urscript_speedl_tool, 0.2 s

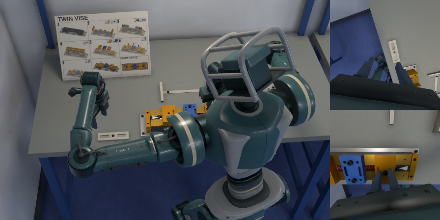R 189 1317 1161, 0 100 0, 95 0 30, 18. L -260 1233 1033, 0 100 1, 42 -1 91, 61. Base. Camera 1409, 0 75 66, 100 1 0

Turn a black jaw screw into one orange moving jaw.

speedl(in_tool([0.000, -0.001, -0.004, -0.03, -0.02, -2.25]), a=5) # right
rq_move(213) # right
speedl(in_tool([0.000, 0.000, 0.000, 0.00, 0.00, 0.00]), a=5) # left
rq_move(114) # left
set_base([0.000, 0.000, 0.00])
